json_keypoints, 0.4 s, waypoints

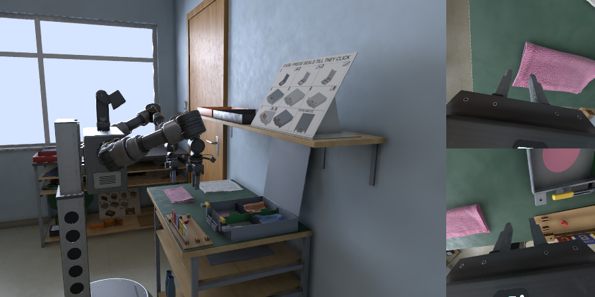R 450 -232 923, 0 7 -100, -3 -100 -7, 35. L 447 181 845, 0 -14 -99, -2 -99 14, 35. Base. Camera -53 -1699 1381, 40 90 -17, 91 -40 1
{"right": {"points": [449.3, -239.6, 1042.8, 450.2, -204.0, 924.9, 448.8, -259.2, 921.2]}, "left": {"points": [446.9, 198.8, 964.1, 446.6, 154.2, 849.3, 447.5, 208.7, 841.4]}, "base": [0.0, 0.0, 0.000]}

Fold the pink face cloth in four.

{"right": {"points": [449.3, -239.9, 1042.7, 450.2, -204.3, 924.8, 448.8, -259.5, 921.1]}, "left": {"points": [444.0, 188.6, 918.4, 443.5, 140.5, 805.1, 443.7, 194.7, 795.4]}}
